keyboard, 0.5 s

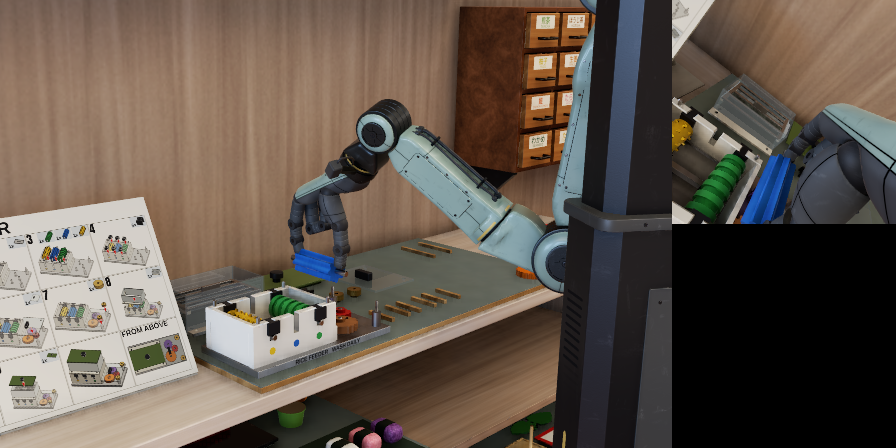R -26 413 1473, -1 100 3, -70 -3 72, 56, tips 20 5 149, 20 106 150, 8 54 76, -14 52 67. Base. Camera 579, 0 24 97, 100 -1 0

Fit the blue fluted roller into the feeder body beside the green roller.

> a69 f19 s62 x15
